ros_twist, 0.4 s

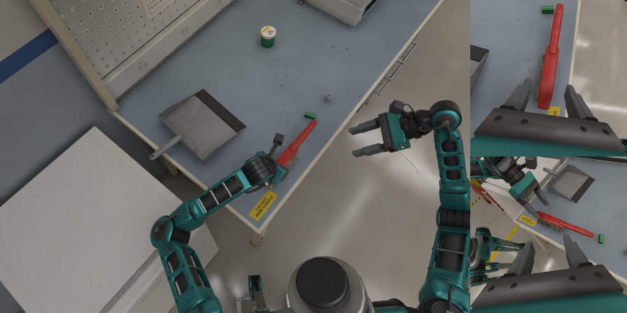R 499 -185 225, 8 74 -67, 99 -10 0, 58. L 497 25 105, 38 -38 -85, -71 -71 0, 66. Camera 159 175 973, 40 -3 -92, -9 -100 -1

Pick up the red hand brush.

right_twist: {linear: {x: 0.000, y: 0.000, z: 0.000}, angular: {x: 0.00, y: 0.00, z: 0.00}}
right_gripper: {position: 0.058}
left_twist: {linear: {x: 0.040, y: -0.036, z: -0.088}, angular: {x: 0.00, y: 0.00, z: 0.00}}
left_gripper: {position: 0.066}
